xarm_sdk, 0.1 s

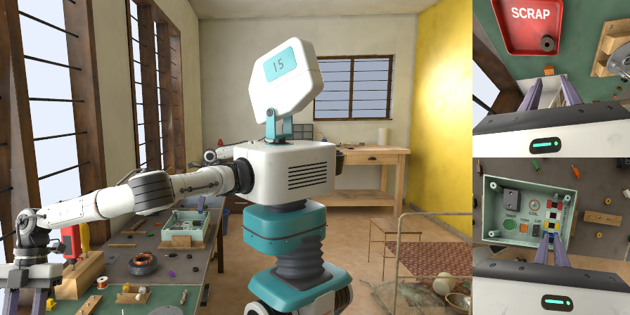R 562 67 112, 12 17 -98, 82 -57 0, 13. L 15 773 85, -30 21 -93, -57 -82 0, 47. Base. Camera -743 705 576, 83 -54 -15, -55 -84 -2
right.set_servo_cartesian([562.5, 66.5, 111.9, 179.7, -12.0, 55.0])
right.set_gripper_position(84)
left.set_servo_cartesian([14.6, 772.9, 84.6, 180.0, 21.4, -34.5])
left.set_gripper_position(315)
base.move(0.0, 0.0, 0.0)

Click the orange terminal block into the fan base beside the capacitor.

right.set_servo_cartesian([562.5, 66.5, 111.6, 179.7, -11.9, 55.0])
right.set_gripper_position(0)
left.set_servo_cartesian([8.9, 779.6, 76.6, 180.2, 22.2, -35.3])
